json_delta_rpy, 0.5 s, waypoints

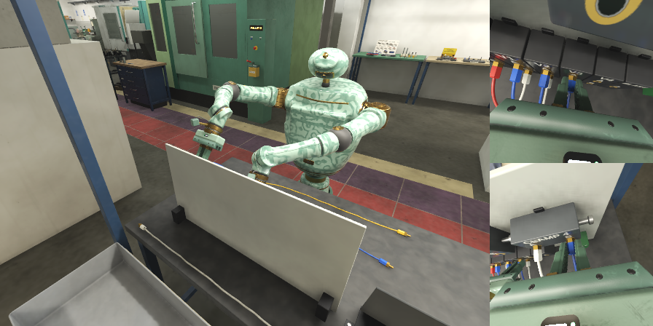R 731 -201 240, 64 1 -77, 0 -100 -1, 15. L 732 13 110, 58 1 -82, 0 -100 -1, 13. Base. Camera 1229 395 701, -68 -52 -52, -60 80 -1

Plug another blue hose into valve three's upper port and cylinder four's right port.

{"right": {"position": {"x": -0.6, "y": -0.2, "z": 0.1}, "rotation": {"roll": 0.1, "pitch": -0.2, "yaw": 0.0}, "grip": 0.28}, "left": {"position": {"x": -0.6, "y": 0.0, "z": 1.1}, "rotation": {"roll": 0.0, "pitch": -0.2, "yaw": 0.0}, "grip": 0.28}, "base": {"forward": -0.4, "left": 0.1, "turn_left": 0.0}}
